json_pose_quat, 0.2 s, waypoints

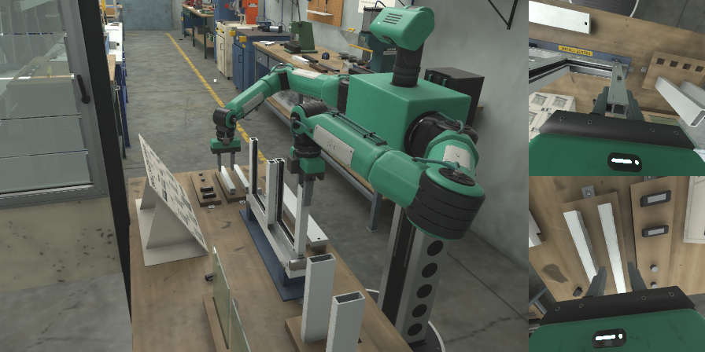R 500 -435 890, 0 0 -100, 100 1 0, 40. L 431 187 1079, 1 0 -100, 0 100 0, 30. Base. Camera 800 1012 1577, -27 -86 -44, -96 29 2
{"right": {"position": [0.500, -0.435, 0.890], "rotation": [0.000, -0.705, -0.709, -0.002], "gripper": 0.040}, "left": {"position": [0.431, 0.187, 1.079], "rotation": [0.004, -0.002, 1.000, -0.001], "gripper": 0.030}, "base": [0.000, 0.000, 0.000]}

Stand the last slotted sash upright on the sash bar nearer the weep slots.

{"right": {"position": [0.499, -0.435, 0.890], "rotation": [-0.002, -0.701, -0.713, -0.001]}, "left": {"position": [0.432, 0.186, 1.070], "rotation": [0.002, -0.002, 1.000, -0.001], "gripper": 0.020}}
